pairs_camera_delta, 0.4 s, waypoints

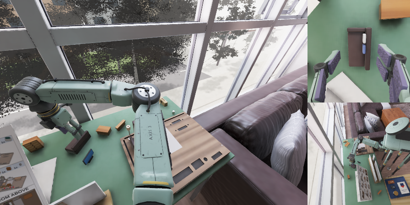R -379 138 538, 3 71 70, 97 14 -18, 72. Base. Head -4 37. Camera 530, 0 -80 -60

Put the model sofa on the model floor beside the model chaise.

position x=+1 y=+53 z=+41 rotation rx=+0.4 ry=-0.4 rz=-0.1 | base forward=+0 left=+0 turn_left=+0.0
